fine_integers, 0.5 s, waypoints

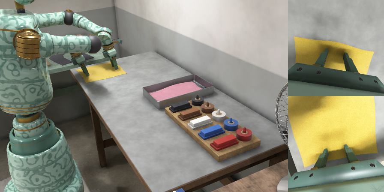R 378 131 16, 26 0 -97, 0 -100 0, 51. L 563 131 15, 18 0 -98, -1 -100 0, 49. Base. Camera 47 -1575 689, 34 83 -45, 91 -41 -8
37810,13124,1556,31117,-13,4077,5066,56345,13052,1476,31282,-219,2787,4872,0,0,0

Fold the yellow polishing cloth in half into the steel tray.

37854,13147,1244,31147,-9,4001,4322,56364,13063,1164,31198,-62,2763,4272,0,14,1
